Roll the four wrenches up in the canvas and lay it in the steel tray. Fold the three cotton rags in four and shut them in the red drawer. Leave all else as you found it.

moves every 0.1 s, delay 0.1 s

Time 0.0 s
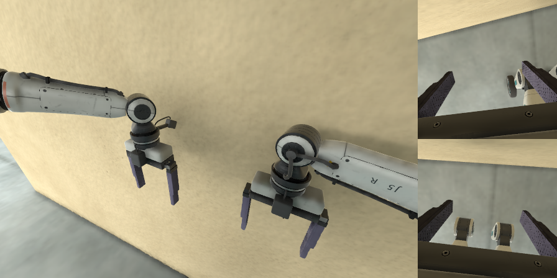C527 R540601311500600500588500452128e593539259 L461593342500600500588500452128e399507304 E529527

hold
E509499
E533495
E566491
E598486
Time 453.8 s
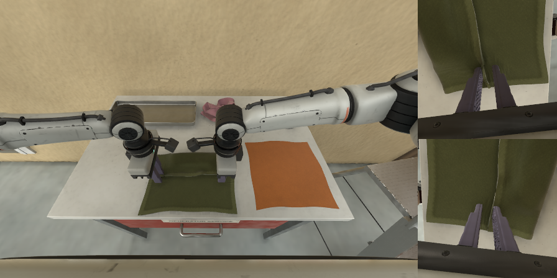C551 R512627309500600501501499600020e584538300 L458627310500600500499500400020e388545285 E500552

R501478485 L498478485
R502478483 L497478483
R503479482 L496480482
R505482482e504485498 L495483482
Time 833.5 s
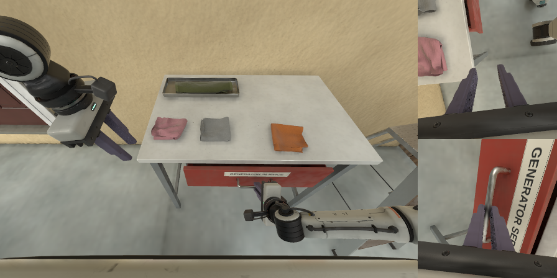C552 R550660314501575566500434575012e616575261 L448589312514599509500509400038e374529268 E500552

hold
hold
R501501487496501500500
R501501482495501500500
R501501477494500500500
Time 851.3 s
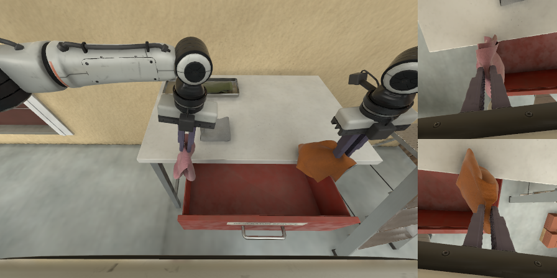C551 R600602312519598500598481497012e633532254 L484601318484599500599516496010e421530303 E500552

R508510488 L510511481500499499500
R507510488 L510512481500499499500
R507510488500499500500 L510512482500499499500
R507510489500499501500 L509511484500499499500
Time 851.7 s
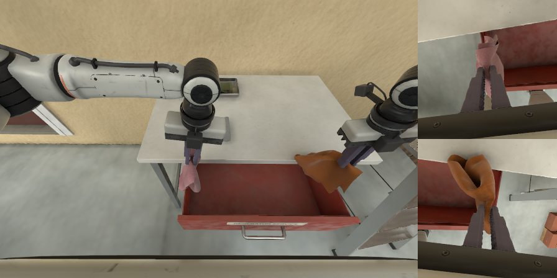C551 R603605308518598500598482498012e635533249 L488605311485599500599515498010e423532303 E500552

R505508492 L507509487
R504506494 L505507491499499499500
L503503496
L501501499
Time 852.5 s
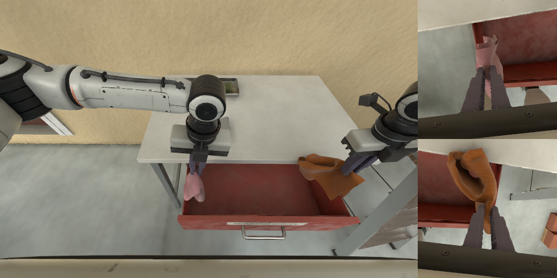C551 R605609304517598500598483499012e636534244 L491609306486599500599514499010e425535304 E500552

hold
hold
hold
hold
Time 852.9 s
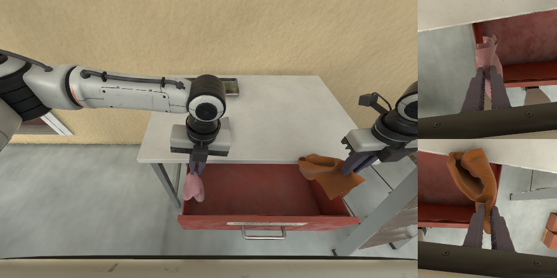C551 R605609304517598500598483499012e636534244 L491609306486599500599514499010e425535304 E500552

hold
hold
hold
hold
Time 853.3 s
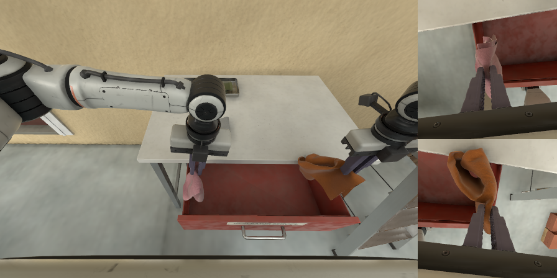C551 R605609304517598500598483499012e636534244 L491609306486599500599514499010e425535304 E500552

hold
hold
hold
hold
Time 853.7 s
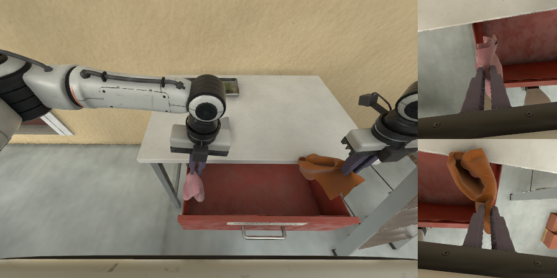C551 R605609304517598500598483499012e636534244 L491609306486599500599514499010e425535304 E500552

hold
hold
L501500499
R499497499 L504501498e505497501
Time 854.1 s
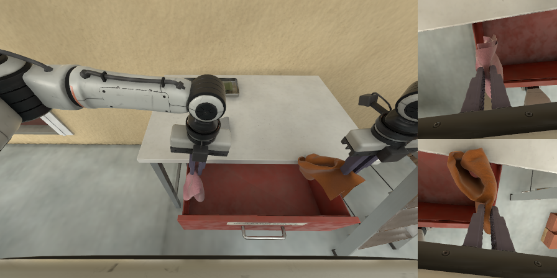C551 R605609304517598500598483499012e636534244 L491609306486599500599514499010e425535304 E500552

R498493499 L508503496
R498489499 L513506495
R497487498 L514508495
R497487498 L510511496
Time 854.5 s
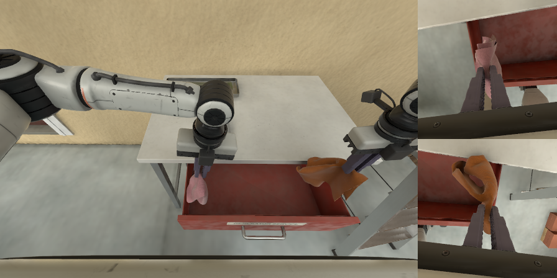C551 R604605304517598500598483499012e636533243 L496611304486599500599514499010e430536305 E500552

R496487499 L505513498501500501500
R496489499 L502516499
R497491498500499501500 L501519500500500501500
R497492499 L500521500
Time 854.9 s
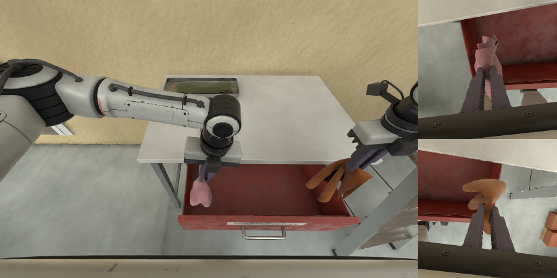C551 R602600303517599500599483499012e636533243 L497618303485599500599515499010e433540305 E500552

R497492499500500501500 L500522499500500501500
R497493499 L500522500
R497495499 L500522500500500501500
R496495499499500501500 L499520500500500501500
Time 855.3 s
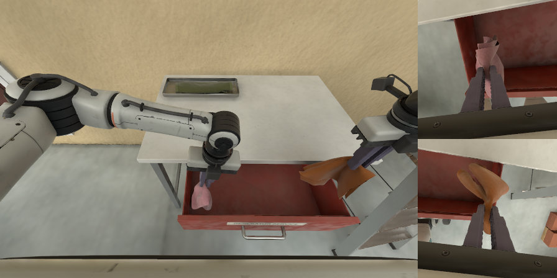C551 R601597303516599500599484499012e636532244 L497628303483599500599517499010e435545304 E500552

R496495499 L497519500500500502500e503507499
R497496499500500501500 L494519499e501506499
R497496498 L492518500500500501500
R497497498 L490517500500500501500
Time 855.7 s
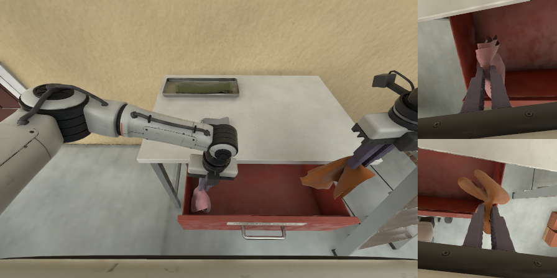C551 R599595302515599500599485499012e636532244 L495636303481598500598519499010e436548304 E500552

R498497499 L490516500500500501500
R498498499500500501500 L492512500
L494508501501500501500
L496505500
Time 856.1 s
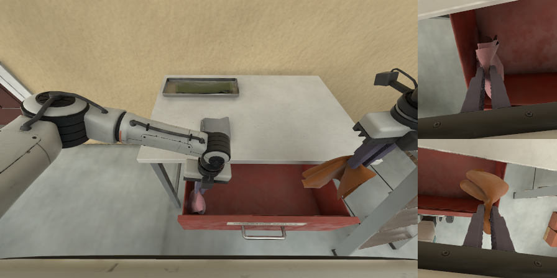C551 R598594302514599500599486499012e636532244 L491642303480598500598520499010e434551303 E500552

hold
hold
hold
hold
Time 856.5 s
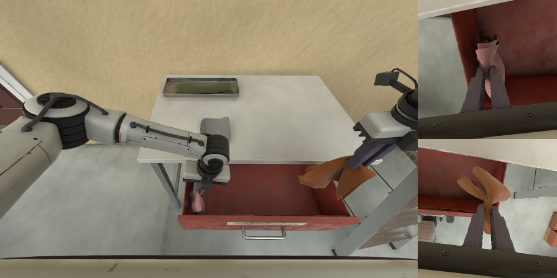C551 R598594302514599500599486499012e636532244 L491643303479598500598521499010e434552303 E500552

hold
hold
hold
hold
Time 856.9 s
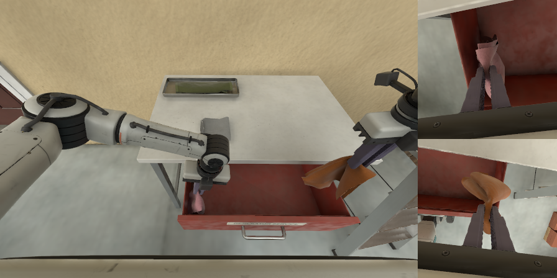C551 R598594302514599500599486499012e636532244 L491643303479598500598521499010e434552303 E500552

hold
hold
hold
hold
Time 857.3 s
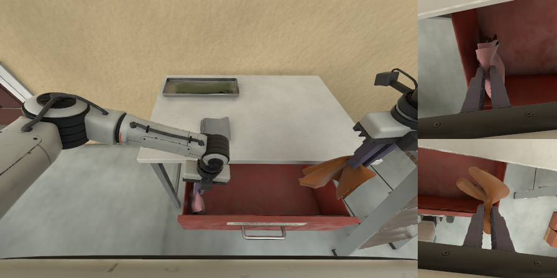C551 R598594302514599500599486499012e636532244 L491643303479598500598521499010e434552303 E500552

hold
hold
hold
hold
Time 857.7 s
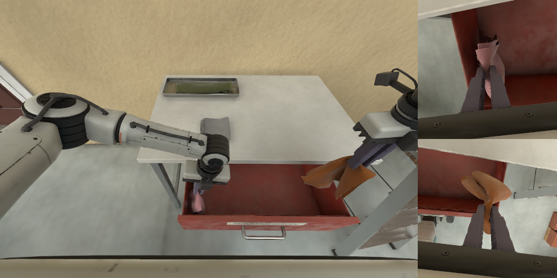C551 R598594302514599500599486499012e636532244 L491643303479598500598521499010e434552303 E500552

hold
hold
hold
hold
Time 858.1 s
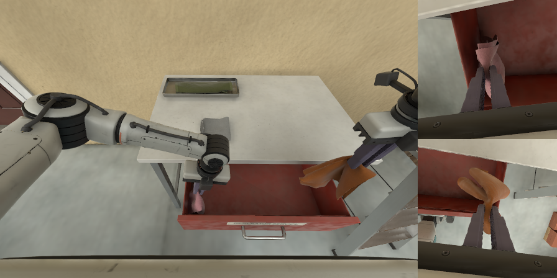C551 R598594302514599500599486499012e636532244 L491643303479598500598521499010e434552303 E500552

hold
hold
hold
hold
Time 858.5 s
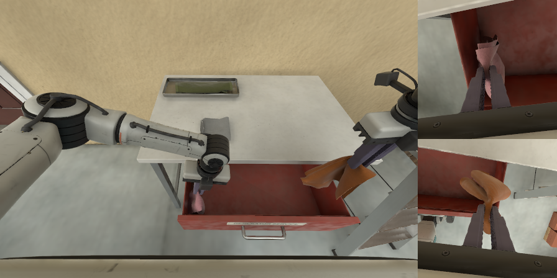C551 R598594302514599500599486499012e636532244 L491643303479598500598521499010e434552303 E500552

hold
hold
hold
hold
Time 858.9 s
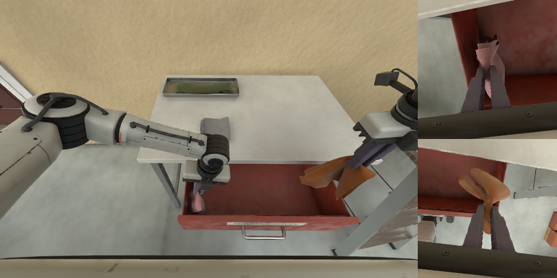C551 R598594302514599500599486499012e636532244 L491643303479598500598521499010e434552303 E500552

hold
hold
hold
hold
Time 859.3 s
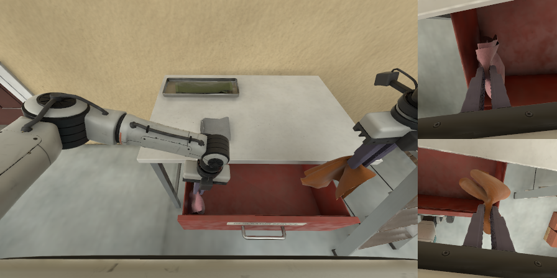C551 R598594302514599500599486499012e636532244 L491643303479598500598521499010e434552303 E500552

hold
hold
hold
hold
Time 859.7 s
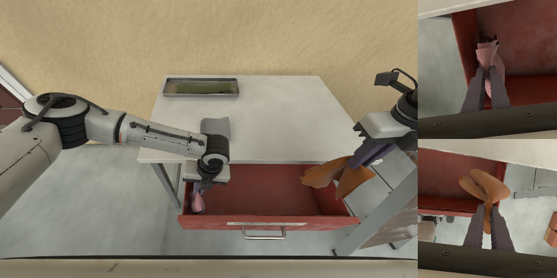C551 R598594302514599500599486499012e636532244 L491643303479598500598521499010e434552303 E500552

hold
hold
L500503500
L500507500
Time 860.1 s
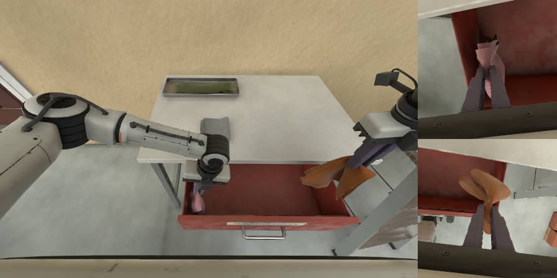C551 R598594302514599500599486499012e636532244 L491643303479598500598521499010e434552303 E500552

L501510500500500501500
L502511501
L504511501500500501500
L508511500
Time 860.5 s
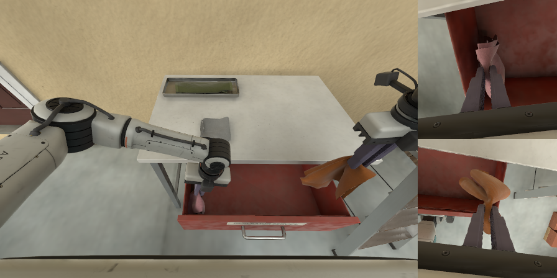C551 R598594302514599500599486499012e636532244 L492648303478597500597522499010e437555302 E500552

L512510500
L514508501
L514508501
L514508500
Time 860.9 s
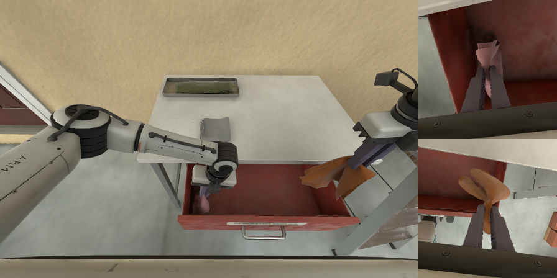C551 R598594302514599500599486499012e636532244 L497652303477597500597523499010e443558301 E500552

L513508500
L513509500e515503498
L513509500
L513508500
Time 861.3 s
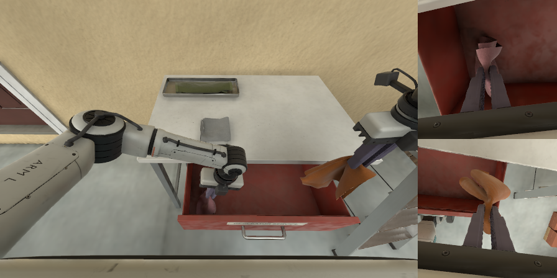C551 R598594302514599500599486499012e636532244 L503655303477597500597523499010e449560300 E500552

L513508500
L513508500
L513509500500500499500
L512509500
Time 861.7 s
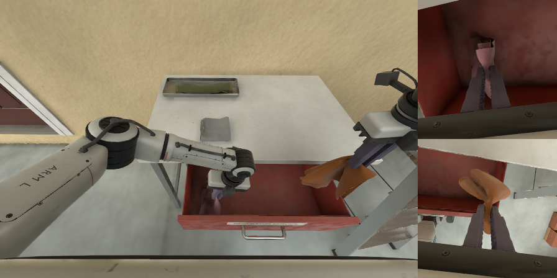C551 R598594302514599500599486499012e636532244 L509659303478597500597522499010e455563298 E500552

L512509500500500499500
L511508500
L509507500
L506505500
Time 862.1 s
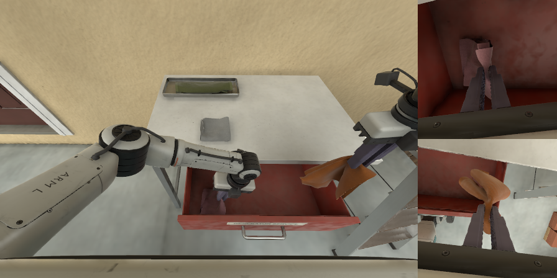C551 R598594302514599500599486499012e636532244 L513663303478598500598522499010e460566295 E500552

L503502500500500499500
hold
hold
hold
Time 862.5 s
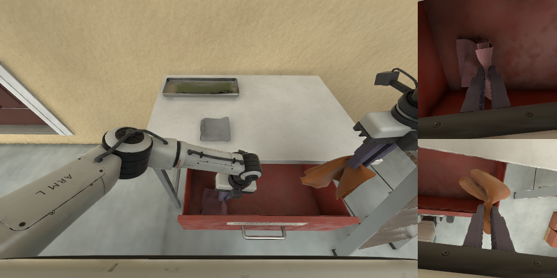C551 R598594302514599500599486499012e636532244 L514663303479598500598521499010e460566295 E500552

L501502500
L503503500500500499500
L505505500
L506506501500500498500
L506507500
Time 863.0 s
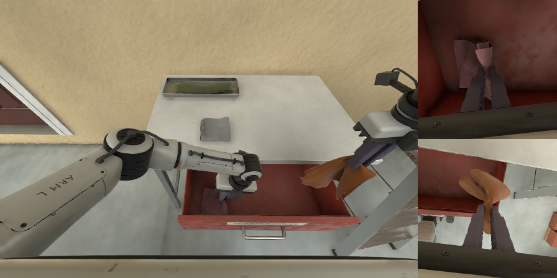C551 R598594302514599500599486499012e636532244 L516665303480598500598520499010e461567294 E500552

L507507500501500498500
L507507501501500497500
L506507501500500497500
L504506501500500497500
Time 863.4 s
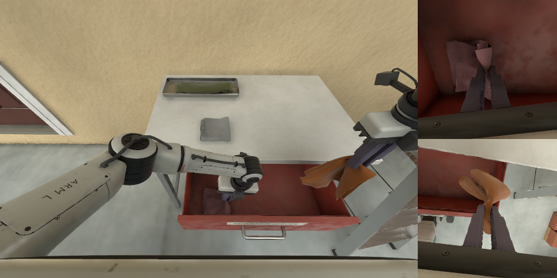C551 R598594302514599500599486499012e636532244 L518668304484599500599516499010e462569293 E500552

L503504500
L502502500500500499500
hold
L500500500
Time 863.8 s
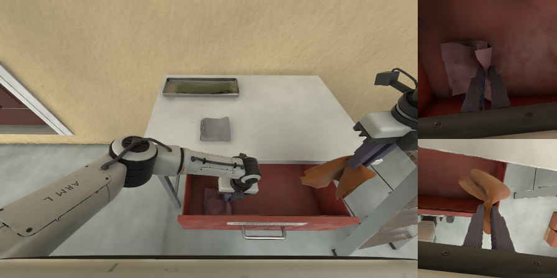C551 R598594302514599500599486499012e636532244 L519670304486599500599514499010e462570293 E500552

hold
L500500500500500500518
L504500500
L509499500500500500540
L511495500500500499500
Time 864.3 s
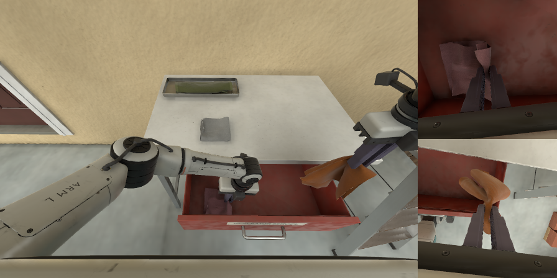C551 R598594302514599500599486499012e636532244 L521669304486599500599514499018e464570292 E500552

L510491500500500498500
L507485500500500497500e497490507
L502480500
L499477500500500498500
